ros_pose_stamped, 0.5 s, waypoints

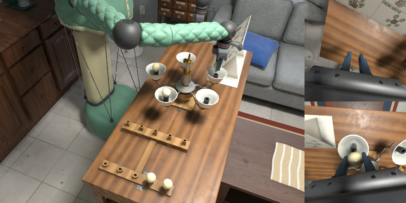R 849 -88 228, -2 -3 -100, 43 -90 2, 41. L 592 237 191, 0 0 -100, 34 -94 0, 23. Camera 1131 -1228 1101, -36 60 -72, 85 52 1
right_pose: {position: {x: 0.8488, y: -0.0884, z: 0.2280}, orientation: {x: 0.976, y: 0.218, z: -0.011, w: 0.011}}
right_gripper: {position: 0.0406}
left_pose: {position: {x: 0.5918, y: 0.2371, z: 0.1913}, orientation: {x: 0.985, y: 0.173, z: 0.000, w: 0.002}}
left_gripper: {position: 0.0225}

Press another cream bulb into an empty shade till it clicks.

right_pose: {position: {x: 0.8503, y: -0.0781, z: 0.2150}, orientation: {x: 0.975, y: 0.223, z: -0.011, w: 0.011}}
right_gripper: {position: 0.0309}
left_pose: {position: {x: 0.5916, y: 0.2368, z: 0.1916}, orientation: {x: 0.985, y: 0.173, z: 0.000, w: 0.002}}
